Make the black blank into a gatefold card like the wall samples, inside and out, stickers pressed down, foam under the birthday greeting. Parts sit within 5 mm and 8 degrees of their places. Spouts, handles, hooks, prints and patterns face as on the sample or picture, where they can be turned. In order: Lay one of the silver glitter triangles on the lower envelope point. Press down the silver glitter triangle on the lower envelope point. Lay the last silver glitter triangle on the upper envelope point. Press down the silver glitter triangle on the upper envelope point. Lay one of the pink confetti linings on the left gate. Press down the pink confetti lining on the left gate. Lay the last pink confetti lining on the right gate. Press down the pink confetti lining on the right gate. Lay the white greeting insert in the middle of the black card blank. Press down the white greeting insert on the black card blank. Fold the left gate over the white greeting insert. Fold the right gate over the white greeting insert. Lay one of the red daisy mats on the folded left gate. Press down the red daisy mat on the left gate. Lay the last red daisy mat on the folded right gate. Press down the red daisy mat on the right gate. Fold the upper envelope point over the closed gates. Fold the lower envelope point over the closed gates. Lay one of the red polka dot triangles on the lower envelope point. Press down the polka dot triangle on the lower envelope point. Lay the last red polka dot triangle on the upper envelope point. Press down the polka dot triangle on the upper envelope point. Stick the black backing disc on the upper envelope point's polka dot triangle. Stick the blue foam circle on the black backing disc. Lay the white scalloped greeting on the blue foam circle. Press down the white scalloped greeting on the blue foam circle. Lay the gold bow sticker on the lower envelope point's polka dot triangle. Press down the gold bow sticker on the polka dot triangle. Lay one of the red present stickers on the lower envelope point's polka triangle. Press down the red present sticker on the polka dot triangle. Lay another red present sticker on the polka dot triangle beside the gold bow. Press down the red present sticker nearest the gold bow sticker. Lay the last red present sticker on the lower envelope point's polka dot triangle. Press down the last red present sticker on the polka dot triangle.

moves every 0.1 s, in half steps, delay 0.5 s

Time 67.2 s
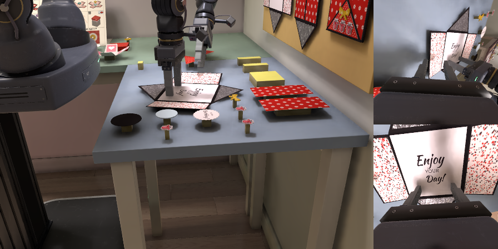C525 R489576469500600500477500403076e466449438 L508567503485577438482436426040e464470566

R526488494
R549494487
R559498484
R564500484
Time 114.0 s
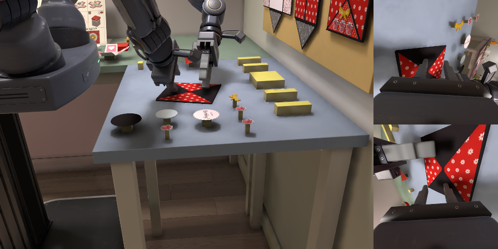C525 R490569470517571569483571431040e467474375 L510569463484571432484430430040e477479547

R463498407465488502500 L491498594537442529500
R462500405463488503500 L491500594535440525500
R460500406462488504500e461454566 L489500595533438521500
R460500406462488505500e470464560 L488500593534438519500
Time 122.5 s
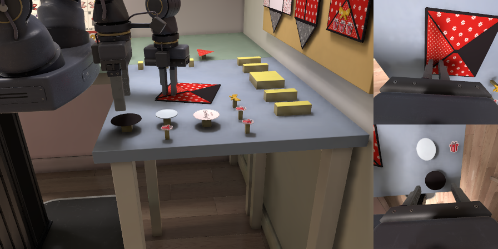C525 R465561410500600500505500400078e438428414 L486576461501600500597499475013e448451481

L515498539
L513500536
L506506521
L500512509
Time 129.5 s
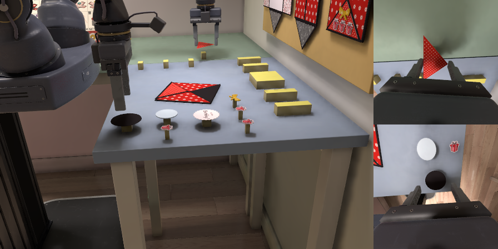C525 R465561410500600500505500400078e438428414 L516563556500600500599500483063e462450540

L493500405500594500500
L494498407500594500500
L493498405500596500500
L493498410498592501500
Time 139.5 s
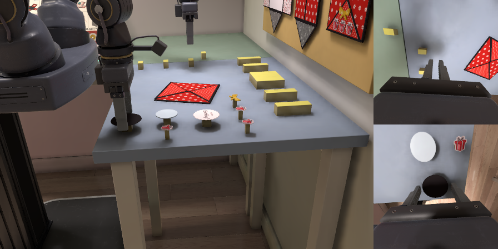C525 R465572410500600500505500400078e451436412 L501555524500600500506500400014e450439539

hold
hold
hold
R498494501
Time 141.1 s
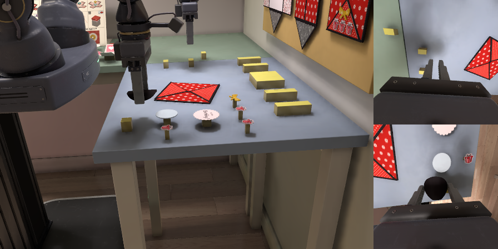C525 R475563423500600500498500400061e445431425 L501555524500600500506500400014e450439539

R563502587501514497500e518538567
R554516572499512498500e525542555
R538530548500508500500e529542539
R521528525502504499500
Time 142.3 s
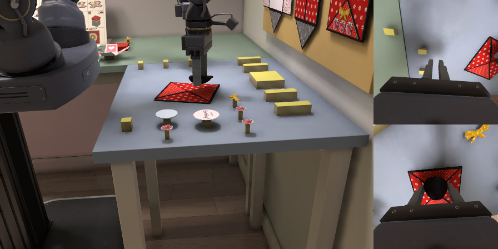C525 R507569465500600500474500403061e458449458 L501555524500600500506500400014e450439539

hold
R497504499
R496510497
R495522498
R496528500
R497524499
R497514499500500500513
hold
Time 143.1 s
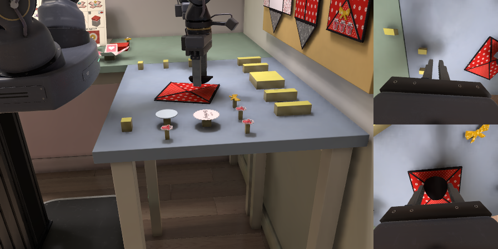C525 R507569465500600500474500403061e459449458 L501555525500600500506500400014e450439539

hold
R499498498
hold
hold
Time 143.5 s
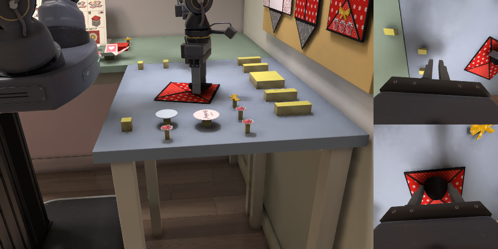C525 R507575464500600500474500403061e461452459 L501555525500600500506500400014e450439539

hold
hold
R497494499
R497492499
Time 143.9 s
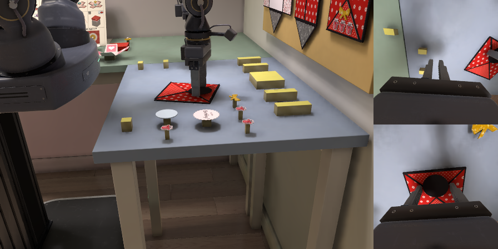C525 R507575464500600500474500403074e461452459 L501555525500600500506500400014e450439539

R492494502
R486496503
R487498502
hold
hold
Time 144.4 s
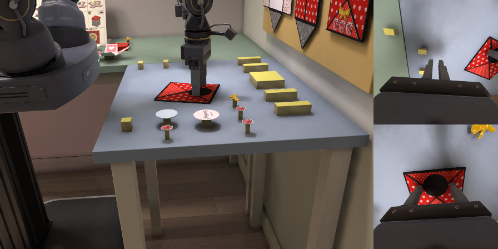C525 R507575464500600500474500403074e461452459 L501555525500600500506500400014e450439539

R500498500500500500460
R499498498500500500460
R497498499500500500460
hold
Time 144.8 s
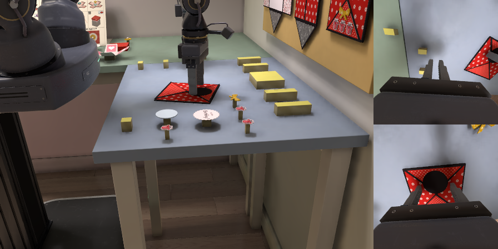C525 R505574465500600500474500403074e460451459 L501555525500600500506500400014e450439539

R499500498502500499460
R499500498502500499460
R497498499500500500471
hold
hold
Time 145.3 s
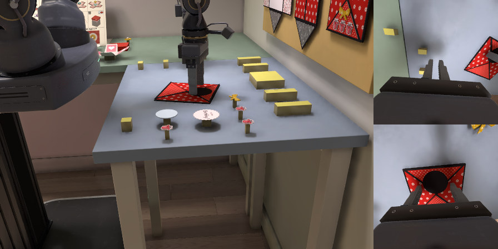C525 R505574465500600500474500403071e460451459 L501555525500600500506500400014e450439539

hold
R500500500
R500508500
R499514498
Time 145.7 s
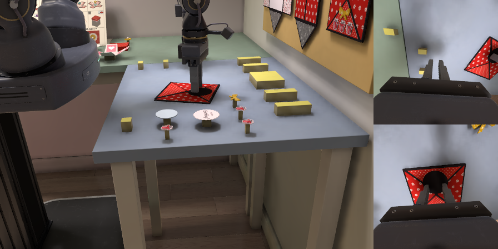C525 R505574465500600500474500403033e460451459 L501555524500600500506500400014e450439539

R497510499
hold
R497496499
R501488497
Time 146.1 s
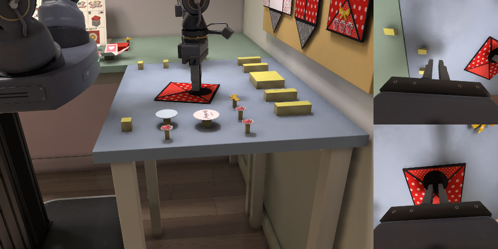C525 R505574465500600500474500403013e460451459 L501555524500600500506500400014e450439539

R519488493
R533494490
R525508492
R507514496
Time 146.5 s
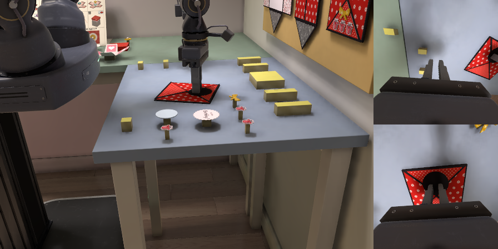C525 R505576465500600500474500403013e461452459 L501555524500600500506500400014e450439539

R499510498
hold
hold
hold
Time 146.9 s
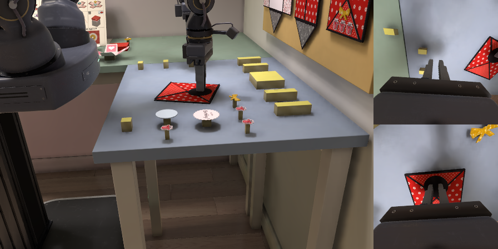C525 R509574464500600500474500403013e462453458 L501555525500600500506500400014e450439539

R497500499
R497490499
R496464496
R492438488500498500540
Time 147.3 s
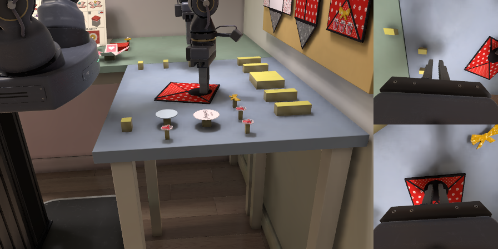C525 R510576464500600500474500403013e464454458 L501555525500600500506500400014e450439539

R480436461500494500540
R469446433500488500540
R459470413500484500540
R454490404500482500527
R454498402500482500500
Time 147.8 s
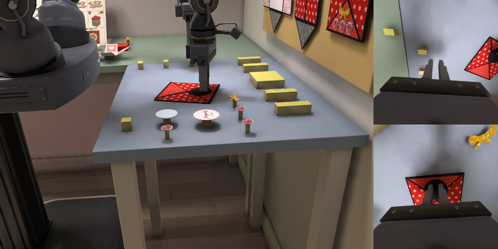C525 R510573463500600500474500403013e462452457 L502555525500600500506500400014e450439539

R453498405500482500500
R454500407498482501500
R455502406498484501500
R461512417500486500500
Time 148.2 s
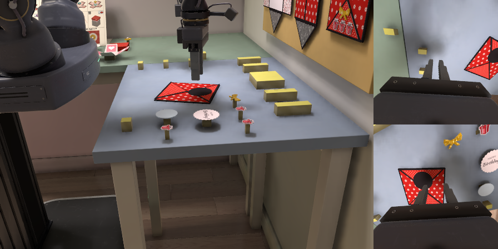C525 R504562451500600500482500402047e455441446 L501555524500600500506500400014e450439539

R467524434500488500500
R479536463498492501500
R494540487
R498530501
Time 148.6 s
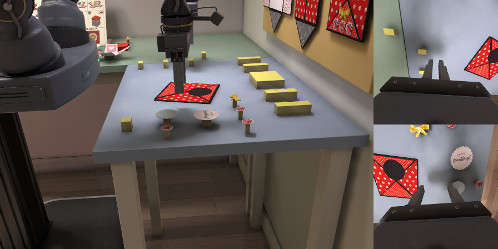C525 R493562430500600500496500400060e453436431 L501555524500600500506500400014e450439539

R498514501
R498504501
hold
hold
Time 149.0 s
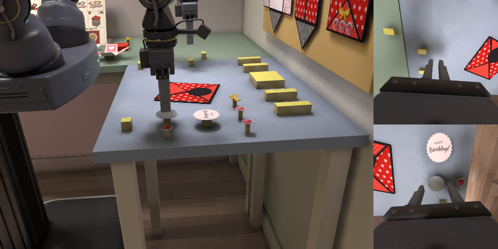C525 R486567415500600500506500400060e454437420 L501555524500600500506500400014e450439539

R498500501500500500485
hold
R499498498
hold
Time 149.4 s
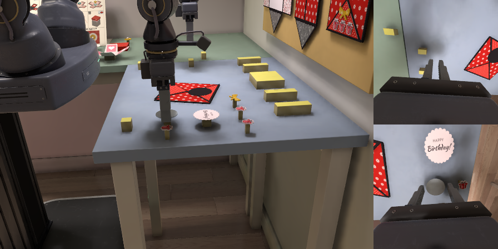C525 R486571415500600500506500400060e458440420 L501555524500600500506500400014e450439539

hold
hold
R498498501500500500497
hold
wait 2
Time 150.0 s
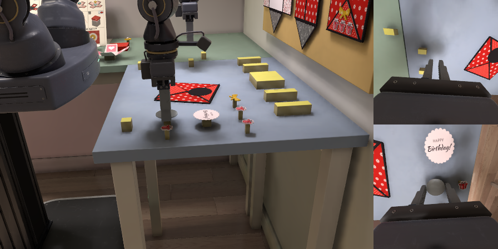C525 R487571415500600500506500400049e458440420 L501555524500600500506500400014e450439539

R497496499
R498488501
R499468503502500499503e475482508
R503452510502502499500e462474514
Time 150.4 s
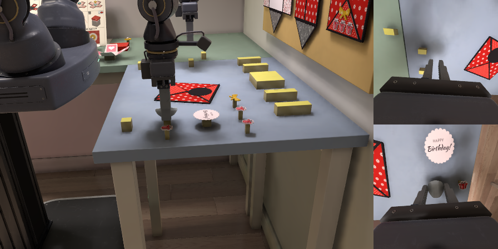C525 R487571415500600500505500400042e458440420 L501555524500600500506500400014e450439539

R515462544500508500500e477484534
R529480577498514501500
R537492596500518500500
R538498599500520500500
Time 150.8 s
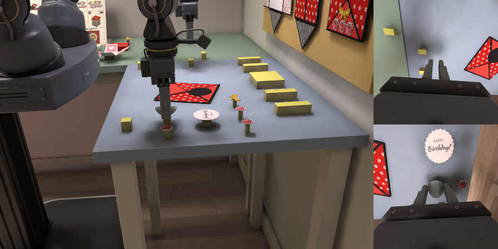C525 R487569415500600500506500400042e457439420 L501555524500600500506500400014e450439539

R538498599500518500500
R537498600502518499500
R536498598502518499500
R536502594500518500497
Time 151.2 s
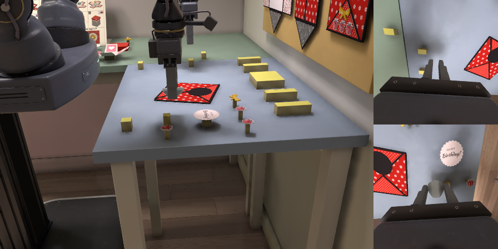C525 R492563427500600500498500400042e452436428 L501555524500600500506500400014e449439539

R529516577500514500500
R521530555502510499496
R512528528501506497509
R504518507
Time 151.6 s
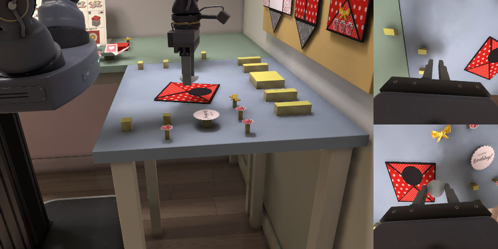C525 R501562449500600500483500401045e454440444 L501555524500600500506500400014e450439539

hold
hold
hold
hold
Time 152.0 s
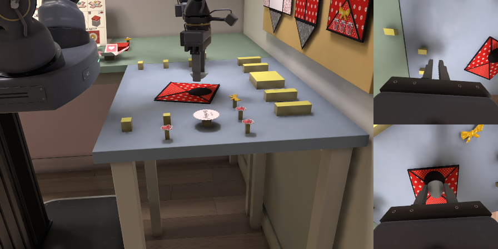C525 R507567464500600500474500404041e457447456 L501555525500600500506500400014e449439539

hold
R497504499
R497512499
R497524499501498502500
R497530499
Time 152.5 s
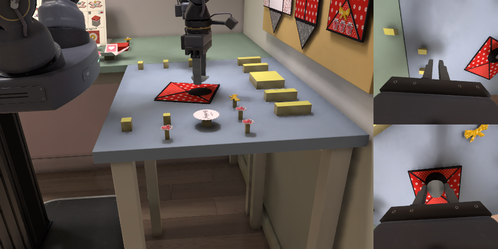C525 R507568465500600500473500404044e458448457 L501555525500600500506500400014e449439539

R499522498
R499512498499500498512
R497504499
hold
hold
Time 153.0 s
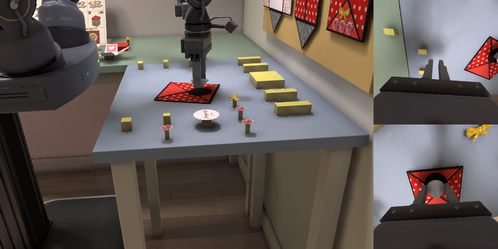C525 R507571465500600500474500403044e460450458 L501555525500600500506500400014e449439539

hold
hold
hold
hold
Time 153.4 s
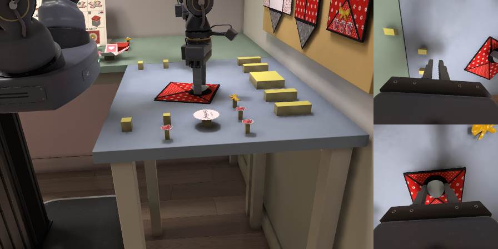C525 R507575464500600500474500403044e462452458 L501555525500600500506500400014e449439539

R497494499
R497488499
R492490502
R486496503
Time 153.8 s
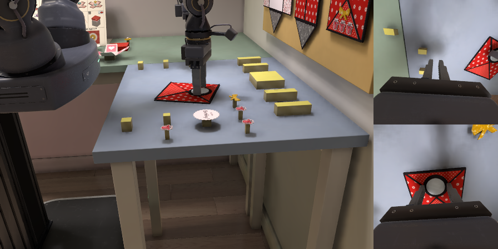C525 R507575464500600500474500403056e462452458 L501555525500600500506500400014e449439539

hold
hold
hold
R497500499503500501460
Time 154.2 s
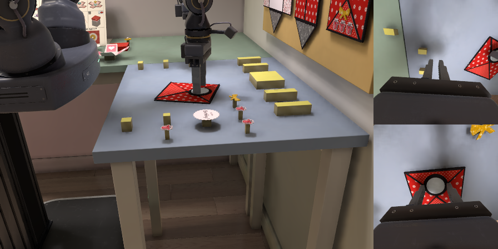C525 R507574465500600500474500403056e461452458 L501555525500600500506500400014e449439539

R497500499503500501460
R499498498500500500460
R499498498499500498460
R497498499500500500473
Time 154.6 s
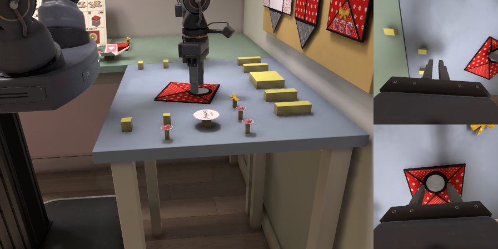C525 R505574465500600500474500403056e460451458 L501555525500600500506500400014e449439539

hold
hold
hold
R499504498
